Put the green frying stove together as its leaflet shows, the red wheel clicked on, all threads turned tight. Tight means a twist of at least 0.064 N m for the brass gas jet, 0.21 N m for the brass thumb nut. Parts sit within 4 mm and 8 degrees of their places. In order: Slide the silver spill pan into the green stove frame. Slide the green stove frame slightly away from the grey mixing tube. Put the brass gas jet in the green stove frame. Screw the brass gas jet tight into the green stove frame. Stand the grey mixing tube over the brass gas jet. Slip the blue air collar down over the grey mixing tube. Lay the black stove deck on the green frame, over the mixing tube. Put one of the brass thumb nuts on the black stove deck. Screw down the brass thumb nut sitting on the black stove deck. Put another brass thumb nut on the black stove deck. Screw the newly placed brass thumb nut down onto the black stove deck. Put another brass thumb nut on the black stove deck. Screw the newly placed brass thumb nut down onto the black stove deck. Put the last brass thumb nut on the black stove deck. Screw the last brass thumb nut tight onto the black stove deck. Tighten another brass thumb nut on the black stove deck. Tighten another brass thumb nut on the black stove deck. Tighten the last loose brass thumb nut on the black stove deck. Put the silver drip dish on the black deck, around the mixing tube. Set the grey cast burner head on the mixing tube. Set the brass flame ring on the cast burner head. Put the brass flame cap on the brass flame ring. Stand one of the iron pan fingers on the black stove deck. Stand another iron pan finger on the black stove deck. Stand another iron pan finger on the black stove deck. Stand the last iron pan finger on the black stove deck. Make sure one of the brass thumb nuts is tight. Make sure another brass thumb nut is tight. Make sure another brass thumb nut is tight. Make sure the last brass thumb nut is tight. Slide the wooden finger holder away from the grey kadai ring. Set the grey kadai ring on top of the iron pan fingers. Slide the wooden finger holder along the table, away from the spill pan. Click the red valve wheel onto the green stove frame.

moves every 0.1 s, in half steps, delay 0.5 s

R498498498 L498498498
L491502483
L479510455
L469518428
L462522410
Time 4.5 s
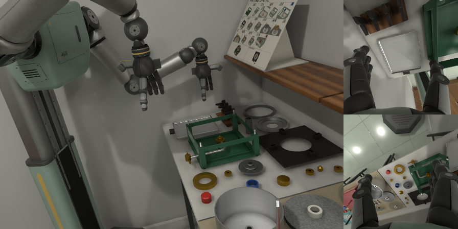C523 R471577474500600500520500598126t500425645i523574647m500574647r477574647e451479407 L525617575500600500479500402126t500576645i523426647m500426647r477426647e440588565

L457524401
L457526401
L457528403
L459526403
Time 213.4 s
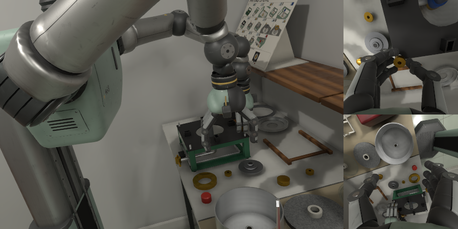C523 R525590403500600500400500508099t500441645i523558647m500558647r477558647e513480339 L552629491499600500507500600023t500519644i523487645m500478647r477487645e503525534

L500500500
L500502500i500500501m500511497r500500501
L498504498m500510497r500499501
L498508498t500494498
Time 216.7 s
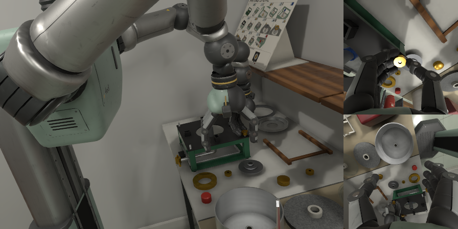C523 R525590403500600500400500508099t500441645i523558647m500558647r477558647e513480339 L553633490500600500559500419022t500519645i523488645m500479647r477487645e506519531

L496498496500548500500
hold
hold
L498496498500496500500t500494498m500511496
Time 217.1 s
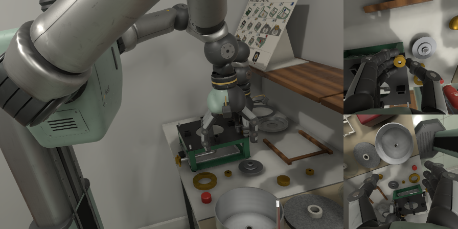C523 R525590403500600500400500508099t500441645i523558647m500558647r477558647e513480338 L553633490500600500474500404022t500518644i523488645m500479647r477488645e506519531

L498496500500494500500t500498499m500504499
L498498502500494500500t500501500m500499500
L500498502500486500500i500499500r500499500
L498498502500448500500i500498500m500499500r500498500
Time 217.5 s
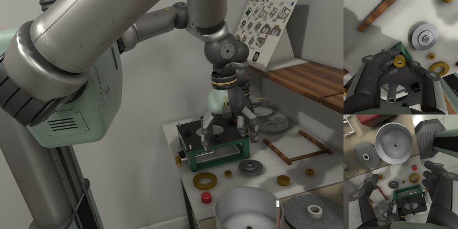C523 R525590403500600500400500508099t500441645i523558647m500558647r477558647e513480338 L553633490500600500454500411022t500518644i523489645m500478647r477488645e507518530

L498498500500410500500t500500499m500498500
L498498500500390500500t500502499i500496500m500497500r500496500
L500498500500388500500t500506500i500491501m500494500r500491501e498516502
L498498498500386500500t500507500i500490501m500497499r500490501
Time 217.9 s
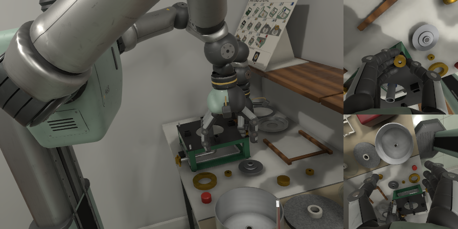C523 R525590403500600501400500508099t500441645i523558647m500558647r477558647e513480338 L553633490500600500460500409025t500520645i523489645m500478647r477488645e506519531

L498498498502388500500t500507500i500491501m500499499r500492501
L498498498502388500500t500503500i500494501m500501499r500495501
L498498496500388500500t500500501m500501500r500497501e498510500
L498498496500386500500t500499500m500501500
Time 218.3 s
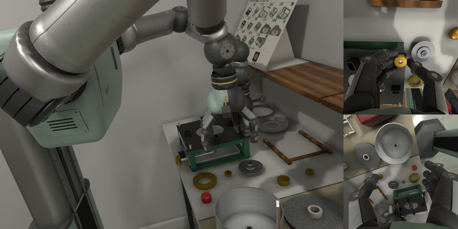C523 R525590403500600500400500508099t500441645i523558647m500558647r477558647e513480339 L553633490500600499534500406031t500523644i523485645m500475647r477484645e505522532

L498496498500386500500
L498498498500386500500t500499500
L498498498500386498500
L498498496500388500500e498512500
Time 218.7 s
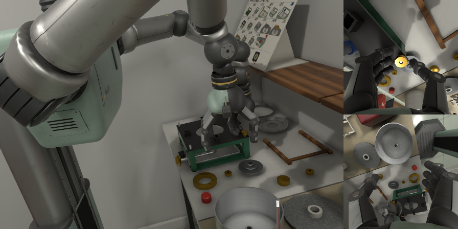C523 R525590403500600501400500508099t500441645i523558647m500558647r477558647e513481338 L553633490500600500593500464037t500528645i523476646m500474647r477476646e504526533

L498498496500388500500
L500498496500386500500
L498498498500386500500
L498498498500388500500e500512498
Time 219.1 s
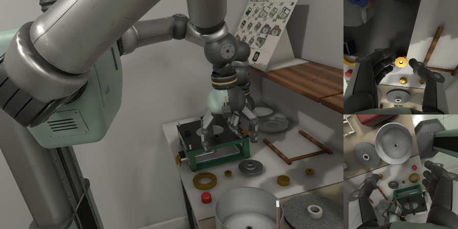C523 R525590403500600501400500508099t500441645i523558647m500558647r477558647e513481338 L553633490500600500588500548035t500527645i523475646m500474647r477475646e503530534

L498498500500388500500
L500496498500386500500
L498498498500386500500e504510496
L498498498500388500500e506496496
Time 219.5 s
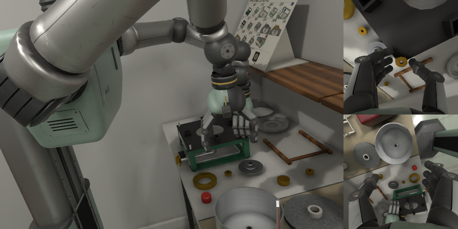C523 R525590403500600501400500508099t500441645i523558647m500558647r477558647e513481338 L553633490500600500522500598035t500527645i523475646m500474647r477475646e502533535

L498496498500388500500e506494496
L498496500500386500500
L498500500500388500500
L498498500500388500500
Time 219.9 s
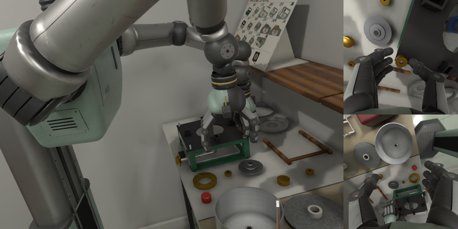C523 R525590403500600500400500508099t500441645i523558647m500558647r477558647e513481339 L553633490500600500441500580035t500527645i523475646m500474647r477475646e502535535

L498498498500394498500e498508500
L498498498500434498500
L498498498500478500500
hold
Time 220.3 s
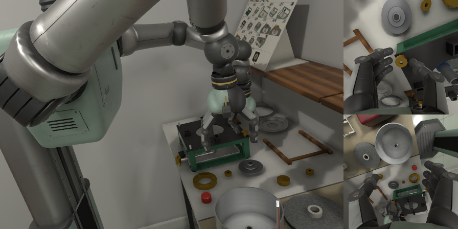C523 R525590403500600501400500508099t500441645i523558647m500558647r477558647e513480338 L553633490499600500400499508035t500527645i523475646m500474647r477475646e501536535

hold
L496496496500502500500t500498500i500501500m500502500r500501500
L494496496500504500500t500495500i500504500m500505500r500505500
L494498496500506500500
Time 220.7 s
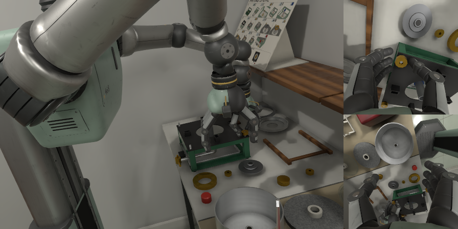C523 R525590403500600500400500508099t500441645i523558647m500558647r477558647e513480339 L553633490500600500409500458035t500527645i523475646m500474647r477475646e501537535

L494498498502506500500t500495500i500504500m500505500r500505500
L496498498502510500500t500495500i500504500m500505500r500505500
L498498498500520500500t500495500i500504500m500501500r500505500
L496498498500556500500t500496500i500504500
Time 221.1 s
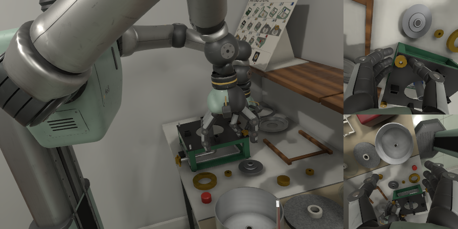C523 R525590403500600500400500508099t500441645i523558647m500558647r477558647e513480339 L553632490500600500409500460032t500526645i523476646m500476647r477476646e501537535

L496498500500592500500t500498499i500499500m500503499r500501500
L498498500500608500500t500494498i500501500m500507498r500501499e508486495
L498498500500610500500t500490496i500503499m500510497r500504498
L500498500500610500500t500489495i500505498m500510497
